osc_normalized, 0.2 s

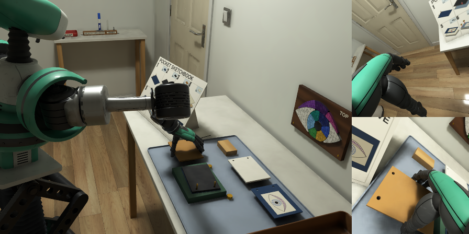R 556 -221 28, 4 2 -100, 88 -47 3, 96, tips 3 -8 122, 23 105 122, 3 105 121, -15 105 118, -30 108 100. L 383 457 387, 0 0 -100, -100 0 0, 96, tips 15 12 123, 21 -106 124, 4 -106 125, -13 -107 122, -28 -104 102. Base. Camera -329 -978 771, 66 60 -45, 69 -72 3

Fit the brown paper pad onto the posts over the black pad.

[0.000, 0.000, 0.000, 0.000, 0.000, 0.000, -0.75, 0.000, 0.000, 0.000, 0.000, 0.000, 0.000, 0.000, 0.000, 0.000, 0.003, -0.006, 0.001, 0.000, 0.000, 0.000, 0.000, 0.000, 0.000, 0.000, 0.000, 0.000, -1.00, 0.000, 0.000, 0.000, 0.000, 0.000, 0.000, 0.000, 0.000, 0.000, 0.000, 0.000, 0.000, 0.000, 0.000, 0.000, 0.000, 0.000, 0.000]
